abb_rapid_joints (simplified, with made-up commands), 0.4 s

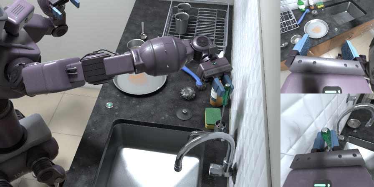R joints -21 130 32 46 -127 82 86, 622 -839 410, -21 -94 -25, -98 22 -1, 21. L joints 79 28 0 143 -103 94 14, 491 34 316, 24 -90 -37, -97 -21 -11, 94. Torso joints 120. Camera -43 -1399 1210, 38 61 -69, 83 -56 -3
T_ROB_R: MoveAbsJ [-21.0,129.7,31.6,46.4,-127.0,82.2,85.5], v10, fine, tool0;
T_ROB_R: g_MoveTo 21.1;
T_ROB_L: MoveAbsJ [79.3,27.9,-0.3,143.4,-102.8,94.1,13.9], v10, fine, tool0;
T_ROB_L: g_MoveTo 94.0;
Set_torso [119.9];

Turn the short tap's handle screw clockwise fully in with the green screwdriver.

T_ROB_R: MoveAbsJ [-7.9,119.0,34.1,59.8,-139.7,78.1,78.9], v150, fine, tool0;
T_ROB_R: g_MoveTo 0.8;
T_ROB_L: MoveAbsJ [79.2,27.9,-0.4,143.3,-102.9,94.0,13.8], v10, fine, tool0;
